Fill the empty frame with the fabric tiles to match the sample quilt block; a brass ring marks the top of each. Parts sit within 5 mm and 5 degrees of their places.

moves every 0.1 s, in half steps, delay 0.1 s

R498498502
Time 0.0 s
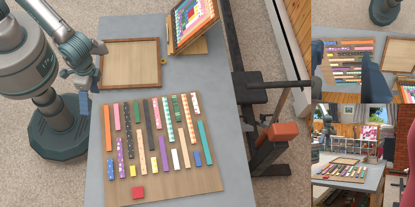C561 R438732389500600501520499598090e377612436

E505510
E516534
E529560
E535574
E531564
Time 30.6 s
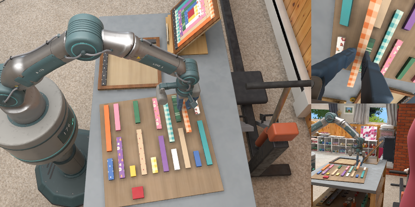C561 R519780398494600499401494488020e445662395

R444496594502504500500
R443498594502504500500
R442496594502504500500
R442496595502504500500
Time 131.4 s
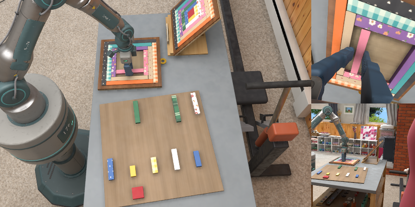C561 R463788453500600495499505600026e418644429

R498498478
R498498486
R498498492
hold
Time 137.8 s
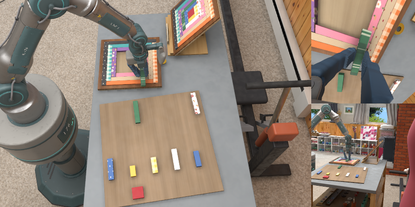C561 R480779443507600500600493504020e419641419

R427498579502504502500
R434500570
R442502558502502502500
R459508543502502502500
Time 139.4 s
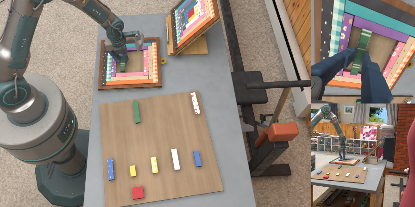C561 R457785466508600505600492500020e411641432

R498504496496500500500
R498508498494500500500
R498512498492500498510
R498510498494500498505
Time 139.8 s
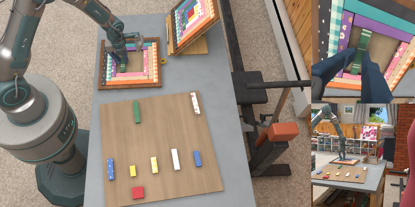C561 R457788466508600502600492500020e412642434

R498502498
hold
R498496498500500502500
R498492498500500516500
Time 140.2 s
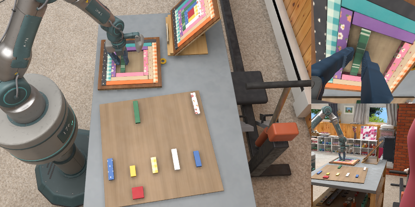C561 R458789466508600499600492500025e413643435

R496486498500498526500
R484488500502498520500
R470494500
R468496500
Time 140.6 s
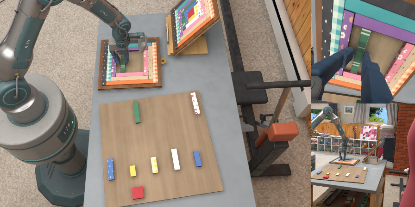C561 R457788466495600500600505501025e415644434

R476496500
R486498500
R490498498
hold
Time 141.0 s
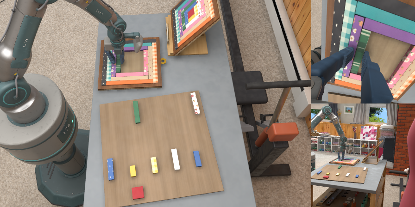C561 R452787466495600500600505501025e413643434

hold
hold
R500496498
R504492498
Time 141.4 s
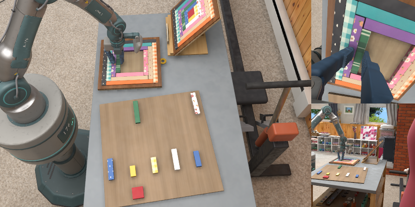C561 R451787466495600500600505501025e413643434

R504476496
R502458492500500500503
R506444470500498498500
R515440446500496496500
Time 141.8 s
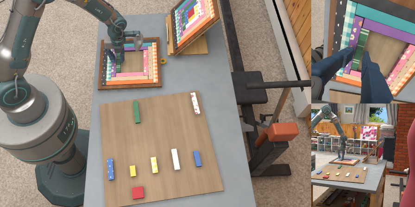C561 R452783465495600500600505501025e411641432

R524450422500496496500
R529466407500496496500
R532480399498496494500
R533486397498496494500
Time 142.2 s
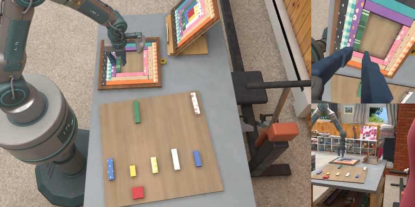C561 R457773450498600501600502504028e407634420

R533492398498494494500
R532496396498494494500
R532498396498496494500
R531498398499496494500
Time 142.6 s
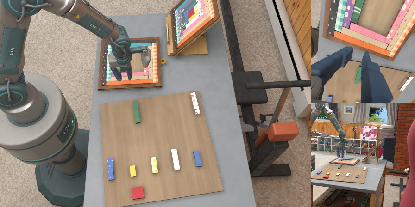C561 R465771429502600501600498508028e408631409

R531498400499496494500
R530500404498496496500
R525502416498496496500
R520504432
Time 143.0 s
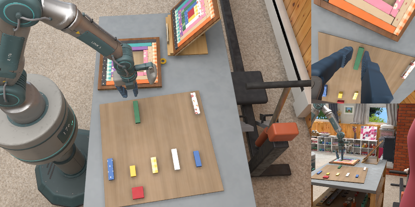C561 R471771408505600502599495511028e410631400

R513510457498498498500
R507516479
R503510494498500498500
R498502498
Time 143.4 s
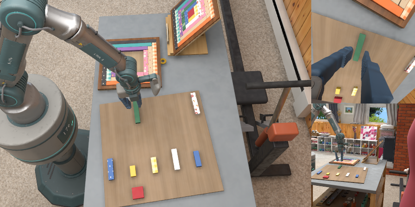C561 R475774398506600502599494512028e413633395

hold
hold
R500516500
R500536498
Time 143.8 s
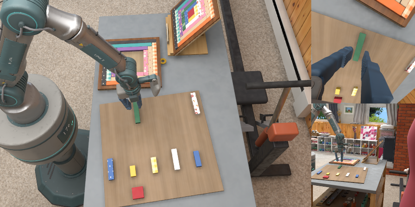C561 R475774397507600501599493512028e414633395

R498546498
R498544498
R496538499
R496532499
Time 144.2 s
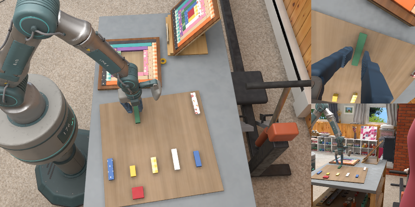C561 R475783397507600501599493512028e421638395

R496522499
R496514499
hold
hold
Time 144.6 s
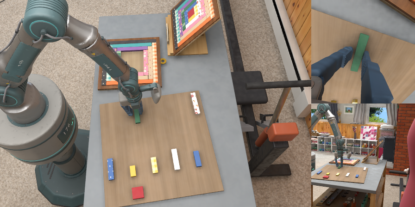C561 R475789397507600501599493512028e425641395

hold
R498498500500500500486
hold
hold
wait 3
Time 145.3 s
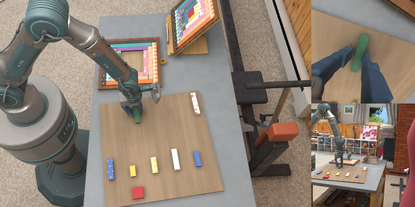C561 R475790397507600501599493512028e425641395

hold
hold
R496488499
R496468499500500500492
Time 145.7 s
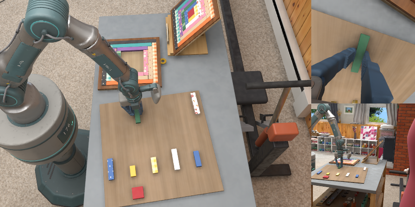C561 R475789397507600501599493512020e425641395

R496456512500494500500
R495456536500482500500
R491466561500466500500
R488476585500454500500
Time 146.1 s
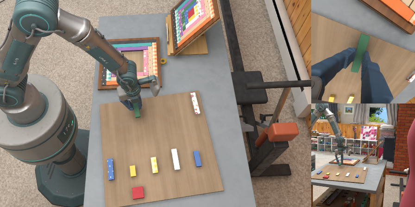C561 R474781402507600501597493521020e419637397

R488486598500448500500
R487494604502446501500
R486498605502446501500
R487498603502446501500
